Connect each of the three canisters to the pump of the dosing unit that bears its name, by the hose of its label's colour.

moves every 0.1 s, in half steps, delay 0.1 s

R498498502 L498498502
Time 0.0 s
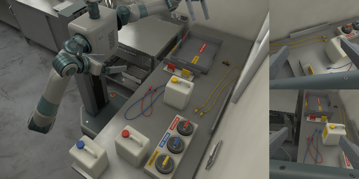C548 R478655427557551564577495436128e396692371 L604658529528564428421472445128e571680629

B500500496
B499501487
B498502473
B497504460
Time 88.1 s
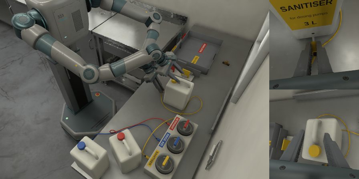C548 R571711456565576509454548425048e445680436 L549763474550581469448500415012e534684574

hold
hold
hold
hold
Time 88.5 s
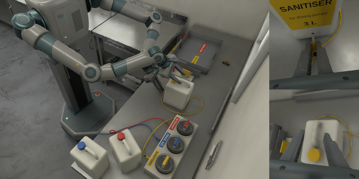C548 R572713456565575509455548425048e445680437 L549763474550581469448500415012e534684573

hold
hold
hold
R494498499
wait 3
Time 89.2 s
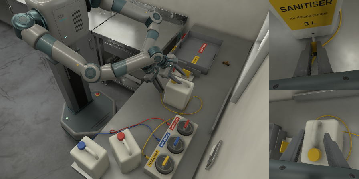C548 R572713456565575509455548425048e445681437 L549763474550581469448500415012e534684574

R514514502
R528532505500502498500
R536540506 L498498500
R530536505
R516520503
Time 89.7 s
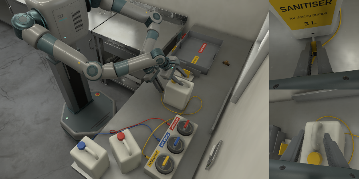C548 R577719456566575509454548425048e449679443 L549763474550581469448500415012e534684574

R504506501
hold
R496496499500500500460
R496496499500500500460
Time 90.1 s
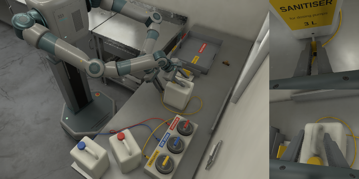C548 R579721457566575508454548425048e449679444 L549763474550581469448500415012e534684573

R496496499500500500464
hold
R496496501
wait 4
R496504501
R496512501
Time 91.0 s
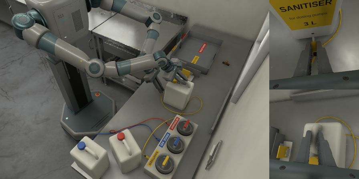C548 R579721456566575508454548426015e449679444 L549763474550581469448500415012e534684573

R495520503
R495526503
hold
R493528503500498500500
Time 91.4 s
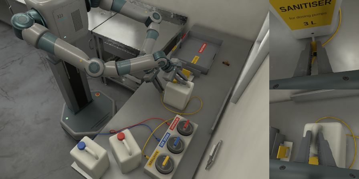C548 R579721456566574508454549426016e450679444 L549763474550581469448500415012e534684573

hold
hold
hold
L503498496
L507500495
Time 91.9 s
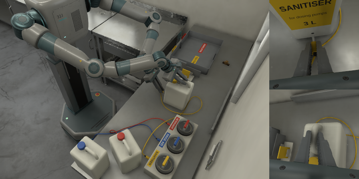C548 R579721456567574508454550426015e449679444 L549763474550581469448500415012e534684573

L510500491
L512498492
L512498492
L513498494
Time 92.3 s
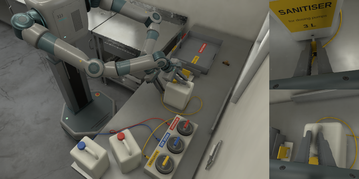C548 R579721456567574508454550426015e449679444 L551763472550581469448500415012e534684572

hold
L505498497
hold
hold
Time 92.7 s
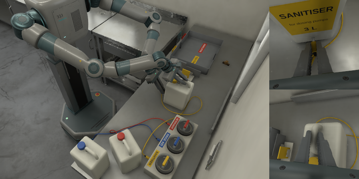C548 R579721456567574508454550426016e449679444 L552763472550581470448500415012e534684572

L512498492498498498500
L520496487
L525496484499500496500
L529494483497500493500
R493528503 L527494484495500493500
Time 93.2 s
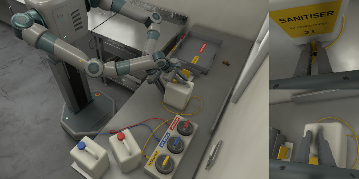C548 R579721456567573508455550426016e449680444 L553763471550581470448500414012e534684571

L534492481493500491500
L536492480
L538492480
L536490480
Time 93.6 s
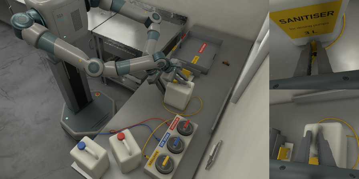C548 R580721456568573508455550426016e449679445 L554763470550581470448500415012e533684571

hold
hold
hold
R489528504501500504500 L518494489495500493500e501496494
R494526501500500502500 L513496494497500495500
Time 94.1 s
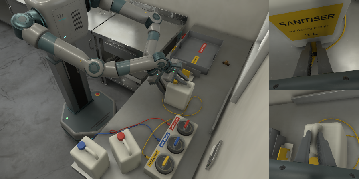C548 R580721456568573508455550426016e449679444 L555763470550581470448500414012e534683570

R496522501500500500500 L507496497498500498500
R496518499 L500498500500500500500
R496510499 L495500503
R496504499 L491500505502500502500
